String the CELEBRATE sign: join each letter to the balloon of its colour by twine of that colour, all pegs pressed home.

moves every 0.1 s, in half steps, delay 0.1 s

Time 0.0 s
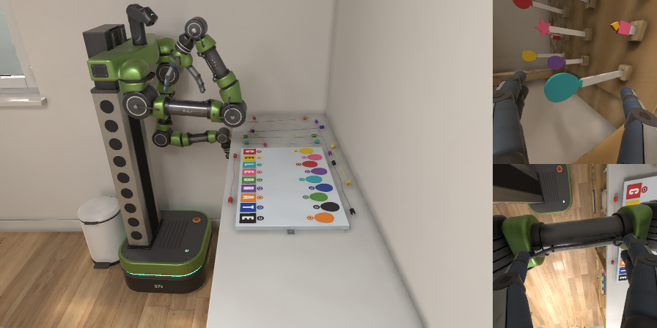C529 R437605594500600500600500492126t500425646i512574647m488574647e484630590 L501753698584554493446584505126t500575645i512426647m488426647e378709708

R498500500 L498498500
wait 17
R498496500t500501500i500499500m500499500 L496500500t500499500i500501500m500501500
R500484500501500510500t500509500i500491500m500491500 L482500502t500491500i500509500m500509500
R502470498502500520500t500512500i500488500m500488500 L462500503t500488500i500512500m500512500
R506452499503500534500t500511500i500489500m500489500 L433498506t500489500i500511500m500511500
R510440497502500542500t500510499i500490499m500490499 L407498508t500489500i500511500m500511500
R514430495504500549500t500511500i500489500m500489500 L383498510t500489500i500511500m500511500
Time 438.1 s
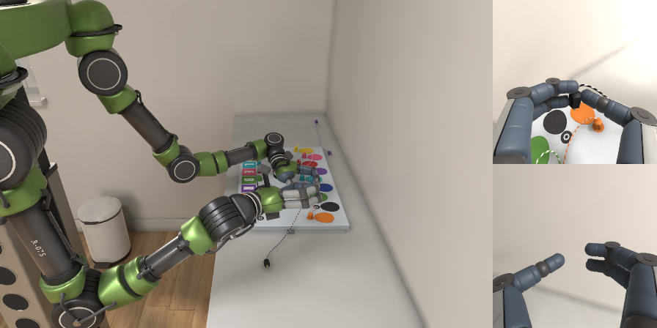C529 R538610420598482509502464407025t500479630i512521631m488521630e408651380 L554661494576519438435524428007t500515629i512496630m488487630e442641506

L526580528497498538500
L516560522499498530500
L507536513
L501516506501500510500
hold
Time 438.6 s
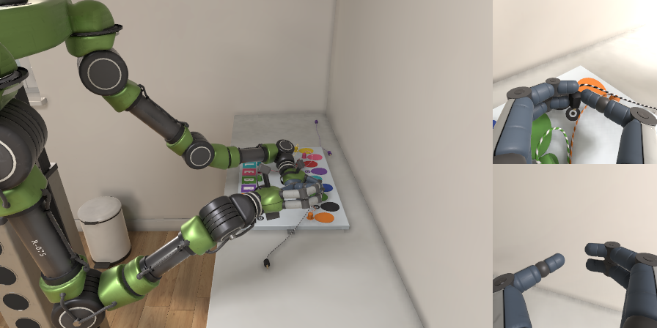C529 R538610420598482509502464407025t500479630i512521631m488521630e408651380 L558675500571534438432508427007t500515629i512496630m488487630e455631512

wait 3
L498498498
L498500498500498500500
L500506498498498502500
L500514500496496504500
L502516498
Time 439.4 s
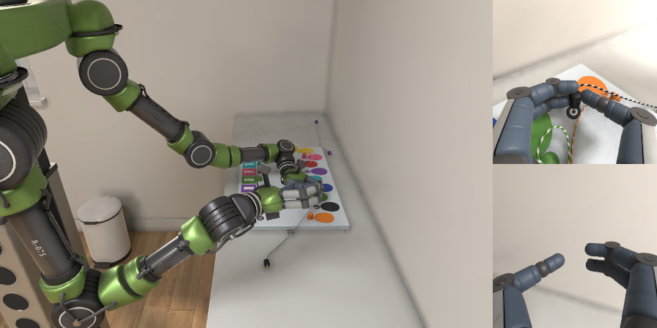C529 R538610420598482509502464407025t500479630i512521631m488521630e408651380 L558676500570534438432507427007t500515629i512496630m488487630e455631513

L502516498
L502512496
L503512494
hold
hold
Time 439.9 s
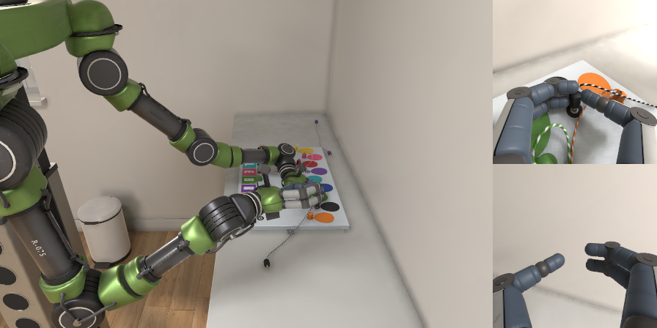C529 R538610420598482509502464407025t500479630i512521631m488521630e408651380 L559679500571534438433505426007t500515629i512496630m488487630e458629513

hold
hold
L494502499
L492504503
hold
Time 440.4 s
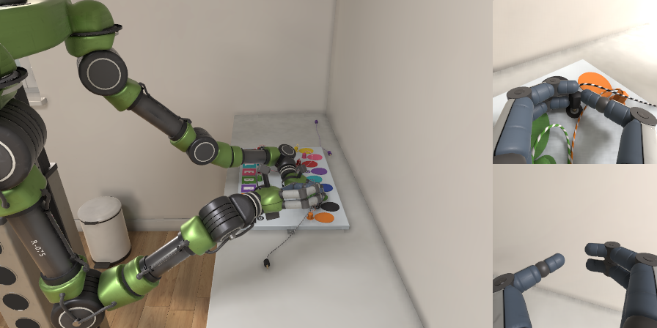C529 R538610420598482509502464407025t500479630i512521631m488521630e408651380 L559680500571534438433505426006t500515629i512496630m488487630e458629514

L492506505
L492506503
L492508503
L492508501
L494510501
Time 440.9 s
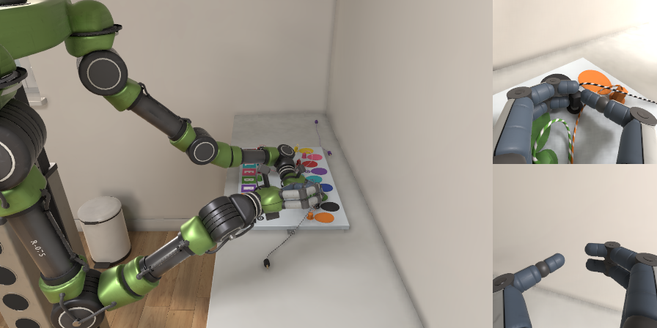C529 R538610420598482509502464407025t500479630i512521631m488521630e408651380 L558680500571534438433505426006t500515629i512496630m488487630e458629514

L494510501
hold
L494510499
L496508500
hold
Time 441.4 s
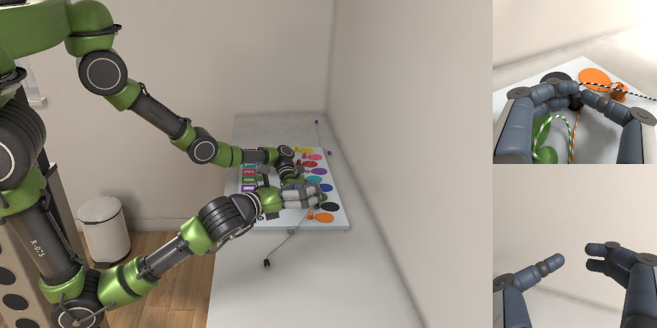C529 R538610420598482509502464407025t500479630i512521631m488521630e408651380 L558681501571534438433505426006t500515629i512496629m488487630e458628514

hold
hold
L496502498
L498498498t500498499i500499500m500501499
L498494498t500503500i500491501m500497500
L498488498t500506500i500485501m500493500
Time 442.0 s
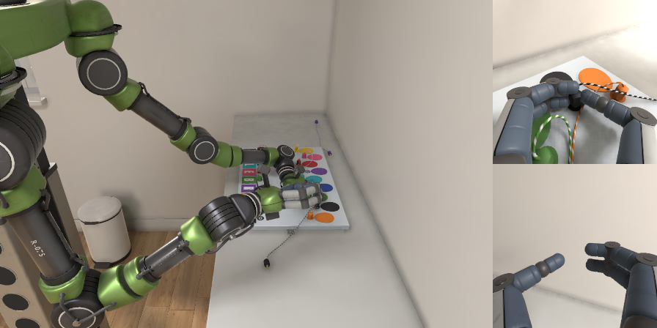C529 R538610420598482509502464407025t500479630i512521631m488521630e408651380 L558681501571534438433505426006t500515629i512496629m488487630e458629514

L494468495508500505500t500507501i500485501m500493501
L491450489515500511500i500488501
L482450476521502518500i500495500
L475462466522502520500m500499500
L481488468
